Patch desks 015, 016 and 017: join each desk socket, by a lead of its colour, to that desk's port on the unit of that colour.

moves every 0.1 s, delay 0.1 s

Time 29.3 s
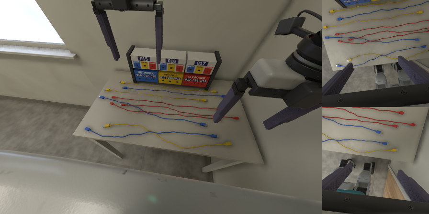C554 R557566286500600500599500485128e603469234 L481546333500600500599500485128e416490297

hold
B500500503
B500500512
B500500524
B500500536
L498500500 B500500547
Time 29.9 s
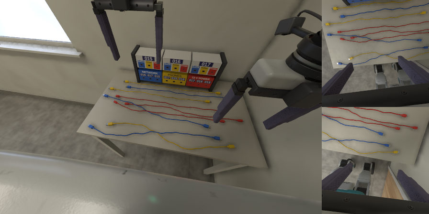C554 R557566286500600500599500485128e603469232 L481546333500600500599500485128e417490298

R499500501 B500500556
B500500563
B500500569
B500500573
B500500575
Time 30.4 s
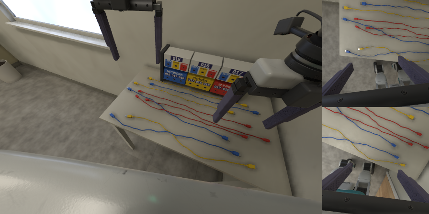C554 R557566286500600500599500485128e603469231 L481546333500600500599500485128e418490299

B500500575
B500500573
B500500568
B500500563
B500500556
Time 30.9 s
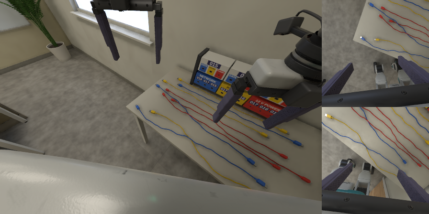C554 R557566286500600500599500485128e603469232 L481546333500600500599500485128e418490299

B500500546
B500500536
L501500500 B500500525
R501500499 B500500513
L501500500
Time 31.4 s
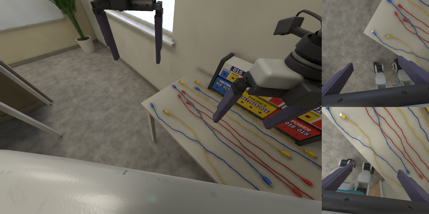C554 R557566286500600500599500485128e603469234 L481546333500600500599500485128e416490297

hold
L501500500
hold
hold
hold
R501500501500501500500
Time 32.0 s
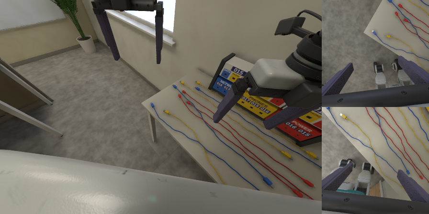C554 R557566286500600500599500485128e603469234 L481546333500600500599500485128e416490297

R504499502501502500500
R509497504502504500500
R514495505502507501500
R518494507503510501500
R523493508504512501500
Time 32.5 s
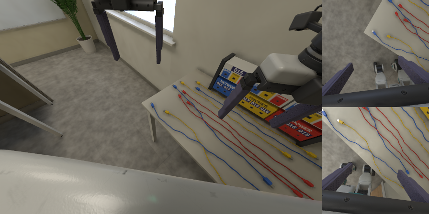C554 R561565287499600502598501479128e605470231 L481546333500600500599500485128e416490297

R527493508504514501500
R530493507505516502500
R534494506505517503500
R536495505504519503500e519517476
R537498503504520504500e519521476
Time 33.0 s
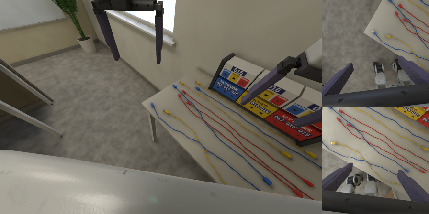C554 R576561291497599511588508453128e613475219 L481546333500600500599500485128e416490297

R538502501504521505500e519524475
R537506498503521507500e519528477
R534511497502521508500e519532479
R531517497500521508500e519535483
R526522497499520509500e518539488
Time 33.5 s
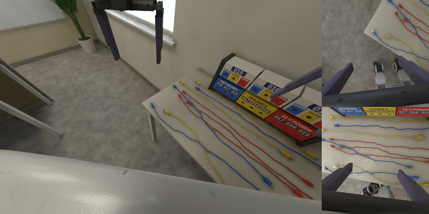C554 R598564291489597520557523421128e624491206 L481546333500600500599500485128e416490297

R519527497498518510500e517542492
R512532498496516510500e515543499
R504536501495515509500e513544506
R496539503494513509500e511545511
R489539506493510508500e510545517
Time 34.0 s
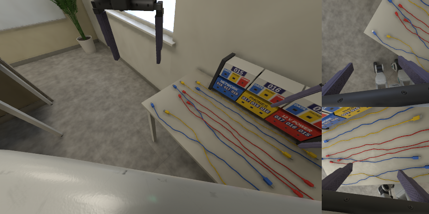C554 R605579291478595520527526407128e633514203 L481546333500600500599500485128e416490297

R482539508492507506500
R477537511491505504500e504538531 Le500500501
R473535512491503502500e501534535
R470532514492501499500e498528540
R470530512492499497500e495520542
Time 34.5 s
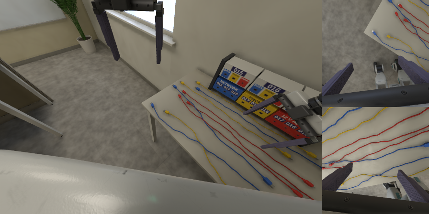C554 R593602296469595507512511401128e636537217 L481546333500600500599500485128e416490297

R473525513493498494500e492514544
R476521513494498491500e489509546
R480518513495497488500e488502544
R486514514497497486500e485496544
R491510515498497485500e484491541
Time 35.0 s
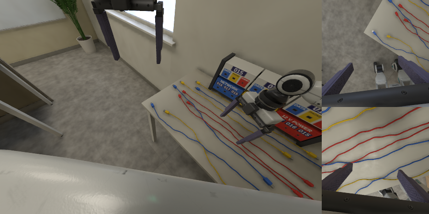C554 R580614304486599494517496401128e631544242 L481546333500600500599500485128e416490297

R496506516500497484500e482488539
R501502517502497483500e482486534
R505498517503497483500e482483530
R508495518504498483500e482480527
R511492519505499483500e482479525
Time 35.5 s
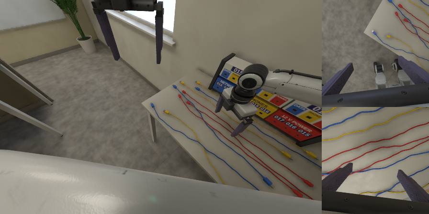C554 R579616312515599495520492402128e622537263 L481546333500600500599500485128e416490297

R512490518505499484500e484480519
R512488517506499485500e483481517
R512487516506499486500e485483514 Le500499499
R512487514505499488500e487485511
R510488513505499491500e491487507
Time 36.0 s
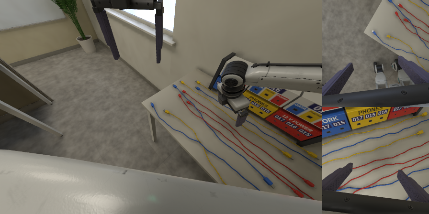C554 R587609323545589506520497402128e612526274 L481546333500600500599500485128e417490297

R507491510504500493500e493491505
R506493507503500494500e493493505
R503496504e494495504
R501497502501500499500
hold
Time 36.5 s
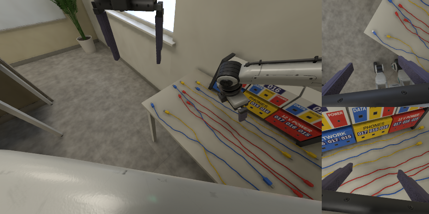C554 R590606327555583511520500402128e608521277 L481546333500600500599500485128e416490297

hold
hold
B506500500
B520500500
B535500500
B546500500
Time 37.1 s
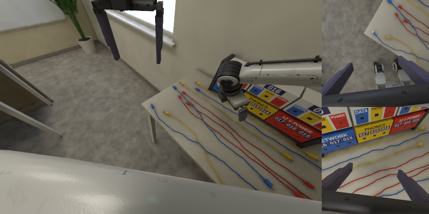C553 R590605327555583512520501402128e609521279 L481546333500600500599500485128e417490299

B549500500
B544500500
R500500499 B533500500
B516500500
B503500496
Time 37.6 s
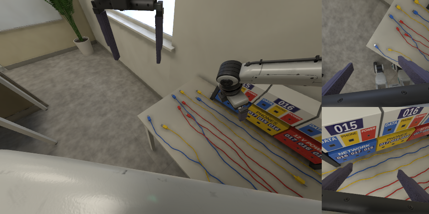C554 R590606327555583511520500402128e608521276 L481546333500600499599500485128e416490296

B498500487
B499500475
R502501501 B500500463
L502501501 B501500453
R501500499 B502500445
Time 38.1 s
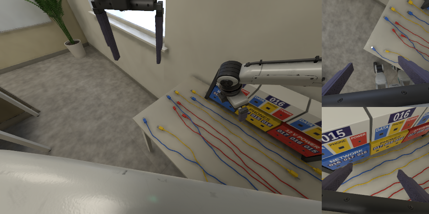C554 R590606327555583511520500402128e608521276 L481546333500600500599500485128e416490297

B502500437
R500500500 B502500431
R500500499 B502500427
B502500425
B502500424
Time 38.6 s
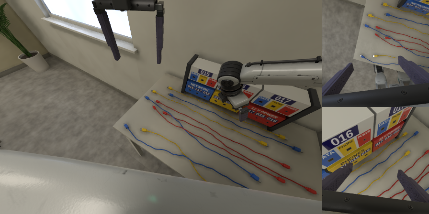C554 R590606326554583511520500402128e609521276 L482546333500600500599500485128e417490297

B502500426
B502500429
B502500435
B501500442
B501500450
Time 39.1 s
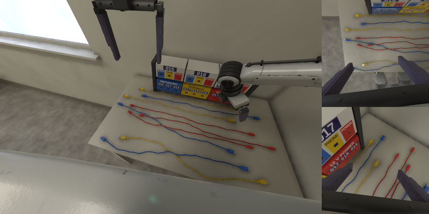C554 R590606326554583511520500402128e609521276 L482546333500600500599500485128e417490297

B501500460
B501500471
R499500501 B500500483
L498500500 B500500493
R499499501
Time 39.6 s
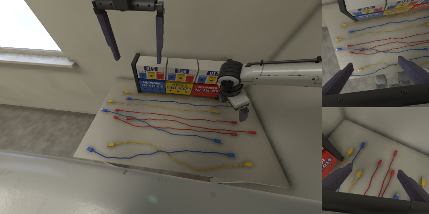C554 R590606327554583511520500402128e608521276 L482546333500600500599500485128e417490297

hold
hold
hold
R502503504500499499460 L495510506503497499460
R504506509501497498460 L490521513506493499460
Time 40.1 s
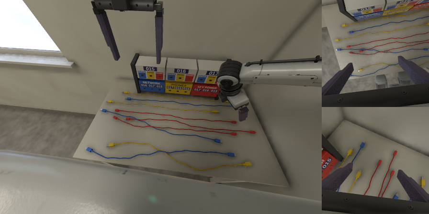C554 R590605327555583511520500402128e608521277 L481546333500600500599500485128e416490297

R504508511501496498460 L485530517508491499460
R505509512501496498460 L483534519510489499460
R506509513501496498460 L481538522511488499460
R506510514502496497460 L480541524512487500460e485511498
R507512516502495497460 L479542525512486501473e489510499
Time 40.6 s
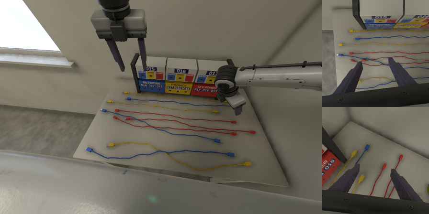C554 R593610333557581516526501404084e607523278 L473563342501599516600499503063e407496296

R507513518502494497474 L479542525512486501500e492512502
R508513519502494497500 L480543525513486501500
R508513519502494497500 L480542525513486502500
R508514519503494497500 L479542524512487503500
R508514520503494497500e495508504 L479542524512487504500
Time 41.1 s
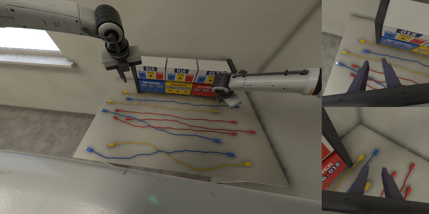C554 R597617343559576525536502407037e604528281 L462587356491592538595497530036e404503298

R508513519503494497500 L480542525512486504500e513528516
R507513518502494497500 L480541525512486505500e514534516
R507512516502495497500e500517500 L479542525511486506500e517539516
R507510515503495498500 L480540525511486506500e518542514
R507510513502496498500 L481538522510487506500e520537511
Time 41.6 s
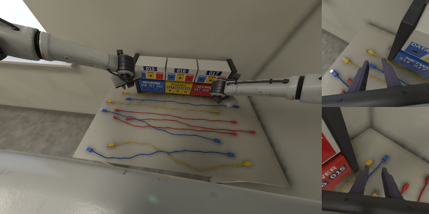C554 R601623352561572534546503411037e602534282 L452608368474582551586496551036e411519307

R505509512502496498500 L483534520509489505500
R504508511502496498500 L486529517508490505500
R503506509501497499500 L489522514506492504500
R502504505501498500500 L494512508503496503500
L498503502501499501500
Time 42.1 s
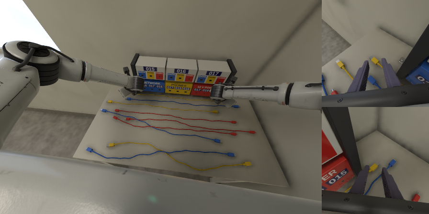C554 R604629359560568541552505415037e600539283 L442629380453569555572495569036e423537311

hold
hold
R503505504
R506511507
R507513507
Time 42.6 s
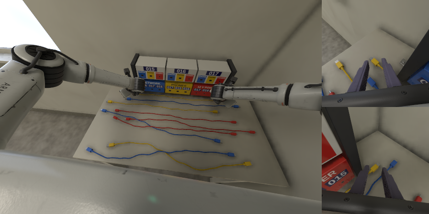C554 R605630360560568542553506415037e600540283 L441629381452568555572495569036e424538311

R507512506
R506510505
R505510504
R505508503
R504507502
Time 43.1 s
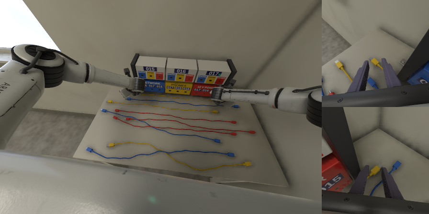C554 R609637364560568542553505415037e598545283 L441629381452568555572495569036e424538311

hold
R501501501
R500500500500500500472
hold
R500500500
